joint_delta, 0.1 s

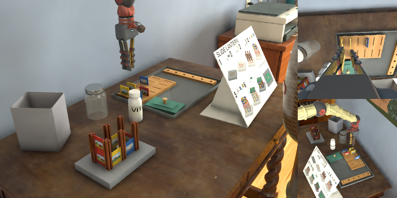R joints 12 64 17 44 1 55 10, 808 -155 150, -1 1 -100, -38 -93 -1, 20. Torso joints 399. Base. Camera 351 1041 629, 27 -85 -45, -96 -28 -3

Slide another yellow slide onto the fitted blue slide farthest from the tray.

R512554488461496493490500 B500500500
